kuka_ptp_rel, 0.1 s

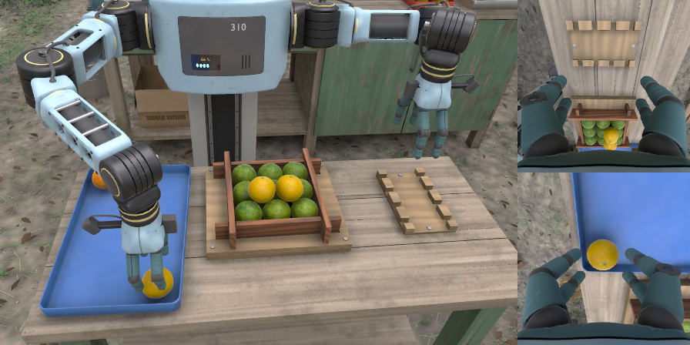R joints 92 23 -96 64 -86 86 40, 584 -142 79, 0 0 -100, -100 -1 0, 58, tips 19 -37 130, 19 37 131, -19 36 131, -19 -36 131. L joints 98 86 -78 115 -81 108 30, 379 389 200, 0 0 -100, 100 1 0, 100, tips 19 58 131, 19 -58 131, -19 -58 131, -19 58 131. Torso joints 644. Base. Camera 1055 -17 692, -76 9 -65, 10 99 3

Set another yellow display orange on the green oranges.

R: PTP_REL {A1 -0.31, A2 -0.17, A3 -0.11, A4 -0.15, A5 -0.14, A6 -0.33, A7 0.03}
R: GRIP(55.6)
R: SET_thumb({thumb_x 0.0, thumb_y 3.3, thumb_z 0.0})
R: SET_index({index_x 0.0, index_y -3.1, index_z 0.0})
R: SET_middle({middle_x 0.0, middle_y -2.7, middle_z 0.0})
R: SET_ring({ring_x 0.0, ring_y 2.7, ring_z 0.0})
L: GRIP(99.3)
